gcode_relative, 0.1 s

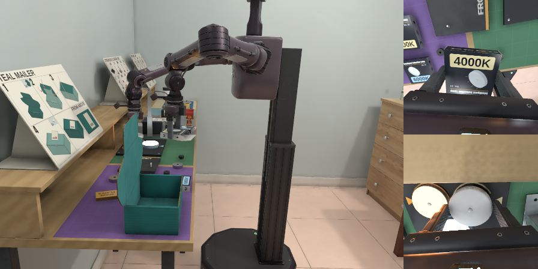R 617 -53 56, -2 8 -100, 7 -99 -8, 83. L 392 227 152, 0 0 -100, -24 -97 0, 88. Base. Camera 286 1475 504, -1 -96 -28, -100 0 3

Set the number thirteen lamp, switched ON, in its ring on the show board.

T1 G91 G1 X-0.1 Y-0.1 Z-1.0 A0.0 B0.0 C0.0 S80.0
T2 G91 G1 X0.0 Y0.0 Z0.0 A0.0 B0.0 C0.0 S83.8
